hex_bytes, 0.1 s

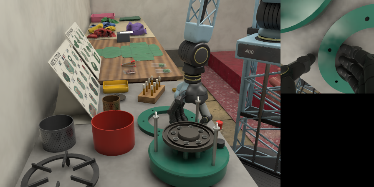R 173 516 902, -1 100 0, -77 0 64, 56, tips 0 -41 176, 30 38 178, 0 38 178, -30 38 178. Base. Camera 540, -1 39 92, 100 3 0

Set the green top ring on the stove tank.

8047FB818800800800A768008207F98007D47FF8007CC7FD8007D97FD800800800
